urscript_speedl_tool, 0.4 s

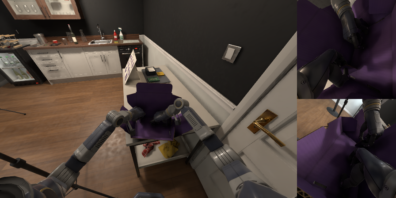R 70 592 410, -2 100 2, -100 -2 7, 32, tips 15 15 107, 15 80 109, 6 44 74, -10 41 66, -21 39 59. L -61 553 448, 2 92 39, -78 26 -57, 0, tips 14 -37 106, 20 -51 108, 6 -46 61, -10 -42 56, -22 -41 51. Base. Head 3 40. Camera 592, 0 64 77, 100 0 0

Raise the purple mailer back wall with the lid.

speedl(in_tool([0.003, -0.001, -0.002, 0.00, 0.00, 0.00]), a=5) # right
rq_move(168) # right
set_thumb([0.000, 0.000, 0.000]) # right
set_index([0.000, 0.000, 0.000]) # right
set_middle([0.000, 0.000, 0.000]) # right
set_ring([0.000, 0.000, 0.000]) # right
set_little([0.000, 0.000, 0.000]) # right
speedl(in_tool([0.018, 0.011, 0.030, -0.27, 0.32, -0.06]), a=5) # left
rq_move(254) # left
set_thumb([-0.004, -0.001, -0.001]) # left
set_index([0.000, 0.000, 0.000]) # left
set_middle([0.000, 0.000, 0.000]) # left
set_ring([0.001, -0.002, -0.002]) # left
set_little([0.000, 0.000, 0.000]) # left
set_base([0.000, 0.000, 0.000])
set_head([0.00, 0.00])
